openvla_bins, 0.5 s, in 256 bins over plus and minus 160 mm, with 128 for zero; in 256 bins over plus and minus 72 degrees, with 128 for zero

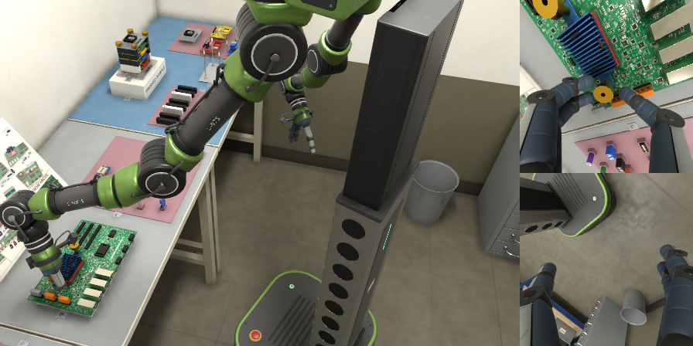R 165 -108 1838, 9 89 45, -43 -37 82, 126, tips 0 -75 146, 12 74 147, -12 74 147. L -526 266 1232, -14 61 78, 65 65 -40, 31, tips 0 25 146, 12 -24 147, -12 -23 146. Base. Camera 2000, 2 -72 -70

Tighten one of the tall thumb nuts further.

128 128 128 128 128 128 255 128 128 128 128 128 128 128 128 128 128 125 131 130 55 57 64 128 128 128 128 128 128 128 128 128 128 128 128
